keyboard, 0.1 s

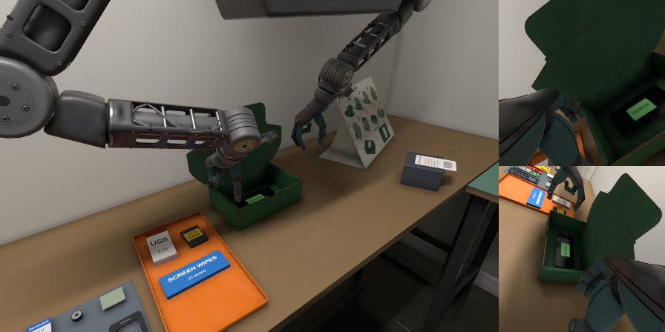R 187 355 833, 18 98 1, -98 18 -10, 42, tips 14 18 124, 23 75 125, 7 75 125, -10 40 66. L -72 387 621, 1 100 0, 58 0 -82, 80, tips 15 0 124, 24 -94 125, 6 -95 125, -10 -40 66. Base. Camera 513, -2 46 89, 100 4 0

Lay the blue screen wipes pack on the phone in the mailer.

L> a9 f2 s20 e1 x2 thumb 0 -2 0
